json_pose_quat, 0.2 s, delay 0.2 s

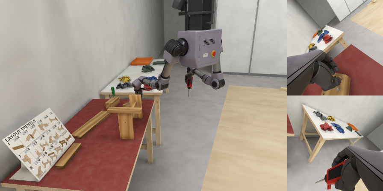R 380 -300 180, 0 0 -100, 97 -26 0, 31, tips -7 20 121, 22 62 123, 5 70 125, -14 78 122, -32 66 110. L 597 165 73, 8 0 -100, -71 70 -6, 16, tips 15 -31 124, 22 -63 125, 5 -62 125, -11 -40 66, -27 -37 59. Base. Camera -1009 1213 801, 78 -53 -34, -58 -81 -6
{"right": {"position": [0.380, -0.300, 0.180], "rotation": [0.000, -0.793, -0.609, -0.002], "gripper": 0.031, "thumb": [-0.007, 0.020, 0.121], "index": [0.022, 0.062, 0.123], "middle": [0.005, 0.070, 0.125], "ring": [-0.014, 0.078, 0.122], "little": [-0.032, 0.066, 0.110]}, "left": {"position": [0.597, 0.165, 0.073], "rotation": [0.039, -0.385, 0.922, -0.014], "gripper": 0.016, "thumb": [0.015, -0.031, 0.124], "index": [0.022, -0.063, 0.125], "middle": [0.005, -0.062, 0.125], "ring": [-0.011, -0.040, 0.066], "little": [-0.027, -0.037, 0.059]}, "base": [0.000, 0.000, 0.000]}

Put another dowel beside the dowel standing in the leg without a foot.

{"right": {"position": [0.380, -0.300, 0.182], "rotation": [0.000, -0.793, -0.609, -0.001], "gripper": 0.016, "thumb": [0.010, 0.067, 0.105], "index": [0.020, 0.040, 0.112], "middle": [0.005, 0.054, 0.118], "ring": [-0.012, 0.070, 0.121], "little": [-0.028, 0.066, 0.110]}, "left": {"position": [0.597, 0.166, 0.054], "rotation": [0.040, -0.385, 0.922, -0.014], "index": [0.022, -0.062, 0.125], "ring": [-0.012, -0.040, 0.065]}}
